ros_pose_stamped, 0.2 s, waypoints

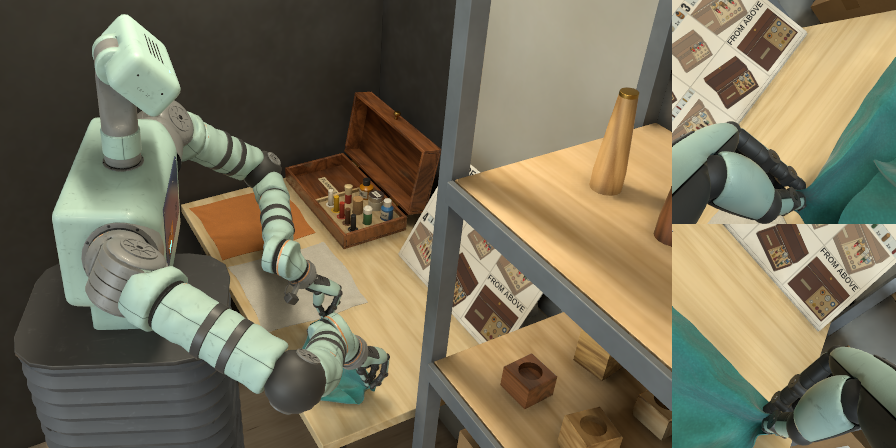R 454 -94 55, 0 1 -100, 92 40 0, 0, tips 12 32 105, 18 40 105, 3 37 105. L 376 105 57, -1 0 -100, -97 -23 1, 0, tips 12 -32 105, 18 -41 105, 2 -39 105. Base. Camera 313 -1149 1218, 5 81 -59, 100 -6 0
right_pose: {position: {x: 0.4538, y: -0.0941, z: 0.0551}, orientation: {x: -0.550, y: -0.835, z: -0.002, w: 0.003}}
right_gripper: {position: 0.0000}
right_thumb: {thumb_x: 0.0118, thumb_y: 0.0324, thumb_z: 0.1049}
right_index: {index_x: 0.0178, index_y: 0.0405, index_z: 0.1050}
right_middle: {middle_x: 0.0029, middle_y: 0.0372, middle_z: 0.1051}
left_pose: {position: {x: 0.3762, y: 0.1050, z: 0.0565}, orientation: {x: 0.785, y: -0.619, z: -0.003, w: 0.002}}
left_gripper: {position: 0.0000}
left_thumb: {thumb_x: 0.0115, thumb_y: -0.0319, thumb_z: 0.1047}
left_index: {index_x: 0.0184, index_y: -0.0407, index_z: 0.1051}
left_middle: {middle_x: 0.0025, middle_y: -0.0395, middle_z: 0.1051}
base: {forward: 0.0000, left: 0.0000, turn_left: 0.000}

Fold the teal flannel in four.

right_pose: {position: {x: 0.4595, y: -0.0898, z: 0.0819}, orientation: {x: -0.547, y: -0.837, z: 0.001, w: -0.001}}
right_thumb: {thumb_x: 0.0166, thumb_y: 0.0614, thumb_z: 0.0906}
right_index: {index_x: 0.0153, index_y: 0.0216, index_z: 0.0953}
right_middle: {middle_x: 0.0043, middle_y: 0.0297, middle_z: 0.0999}
left_pose: {position: {x: 0.3803, y: 0.1100, z: 0.0826}, orientation: {x: 0.763, y: -0.646, z: -0.010, w: 0.011}}
left_gripper: {position: 0.0003}
left_thumb: {thumb_x: 0.0161, thumb_y: -0.0599, thumb_z: 0.0911}
left_index: {index_x: 0.0154, index_y: -0.0225, index_z: 0.0953}
left_middle: {middle_x: 0.0044, middle_y: -0.0312, middle_z: 0.1004}
